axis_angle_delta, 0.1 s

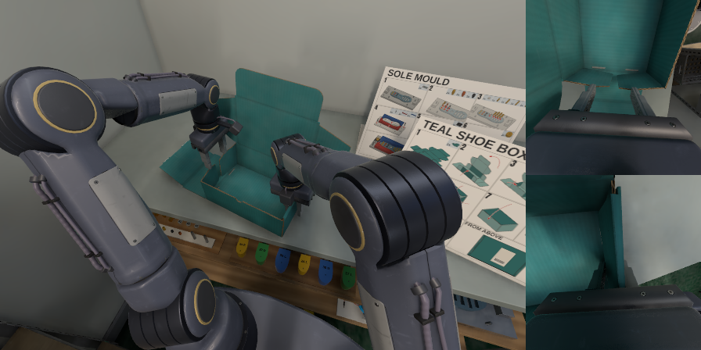R 411 86 35, -2 -16 -99, -12 -98 16, 27. L 450 357 108, 2 0 -100, -99 13 -2, 64. Base. Head 23 50. Camera 43 32 631, 59 25 -77, 39 -92 0

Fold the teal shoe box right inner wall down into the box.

right position: 0.0 0.1 -0.3; rotation: -0.99 0.13 -0.04 1.1; gripper: 2.4
left position: 0.0 0.0 -0.2; rotation: 0.20 0.98 -0.09 0.2; gripper: 6.4
base: 0.0 0.0 0.0
head: -0.1 -0.1
